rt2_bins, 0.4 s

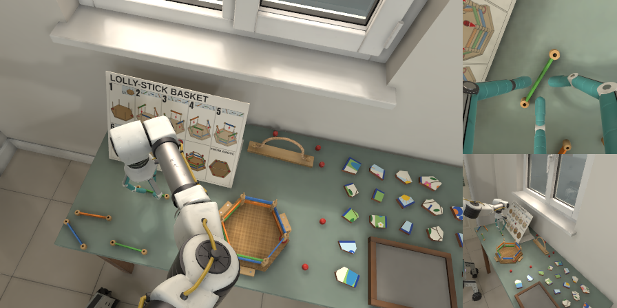R 563 -6 43, 0 0 -100, -100 -9 0, 27, tips 0 -20 200, 17 10 199, -17 10 200. Base. Camera 287 -320 972, 46 12 -88, 36 -93 6

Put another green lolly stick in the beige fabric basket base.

0 128 128 110 128 128 128 239 128 134 128 123 125 128 134 125 128 128 128 128
